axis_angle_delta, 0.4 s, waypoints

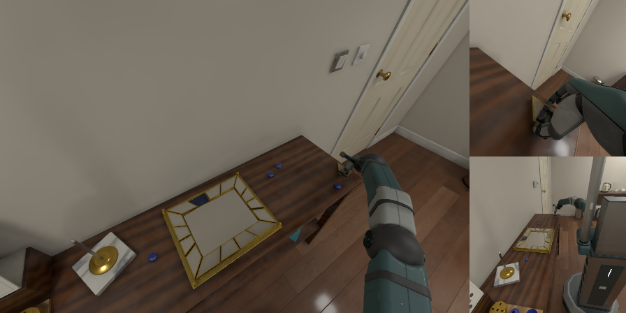R 747 455 817, -5 30 -95, 99 17 0, 26, tips 15 18 124, 15 74 125, 6 44 64. Base. Head 57 46. Camera -16 241 1514, 38 59 -72, 84 -54 0

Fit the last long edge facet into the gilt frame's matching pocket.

position: -0.5 0.3 0.1; rotation: -0.55 -0.20 0.81 4.7; gripper: 1.1; thumb: 0.1 1.1 -0.1; index: 0.1 -1.0 -0.2; middle: 0.0 0.0 -0.1
base: 0.0 0.0 0.0
head: -0.1 0.0
